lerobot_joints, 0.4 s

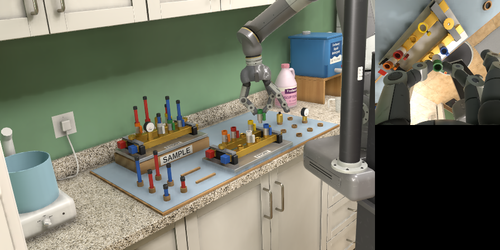R joints -20 8 6 115 -25 72 119, 453 172 1064, -2 -8 -100, -34 -94 8, 14, tips 0 -20 174, 30 95 176, 0 18 177, -30 96 176. Torso joints 752. Camera -887 789 1502, 92 -23 -31, -27 -96 -9
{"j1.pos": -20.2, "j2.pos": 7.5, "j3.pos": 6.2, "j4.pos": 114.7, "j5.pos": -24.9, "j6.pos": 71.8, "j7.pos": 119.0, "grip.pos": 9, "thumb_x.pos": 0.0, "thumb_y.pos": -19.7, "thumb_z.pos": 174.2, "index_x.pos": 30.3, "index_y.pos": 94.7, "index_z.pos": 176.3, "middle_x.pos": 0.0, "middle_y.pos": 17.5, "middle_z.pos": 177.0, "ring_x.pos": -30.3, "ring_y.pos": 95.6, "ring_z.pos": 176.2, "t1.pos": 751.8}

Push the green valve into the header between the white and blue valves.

{"j1.pos": -22.2, "j2.pos": 9.9, "j3.pos": 7.5, "j4.pos": 118.3, "j5.pos": -23.1, "j6.pos": 65.5, "j7.pos": 124.9, "grip.pos": 0, "thumb_x.pos": 0.0, "thumb_y.pos": 9.2, "thumb_z.pos": 160.2, "index_x.pos": 30.3, "index_y.pos": 94.5, "index_z.pos": 176.4, "middle_x.pos": 0.0, "middle_y.pos": -26.6, "middle_z.pos": 150.0, "ring_x.pos": -30.3, "ring_y.pos": 95.2, "ring_z.pos": 176.4, "t1.pos": 751.9}
